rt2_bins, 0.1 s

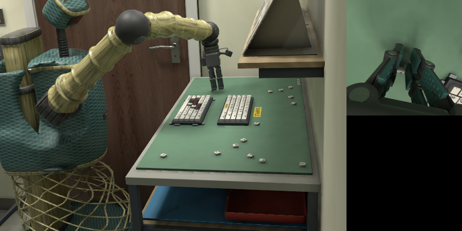R 700 37 42, 12 0 -99, 0 -100 0, 16. Base. Camera 804 -1936 600, -14 93 -33, 99 13 -7

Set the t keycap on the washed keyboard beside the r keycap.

0 129 128 126 128 139 128 232 128 128 128
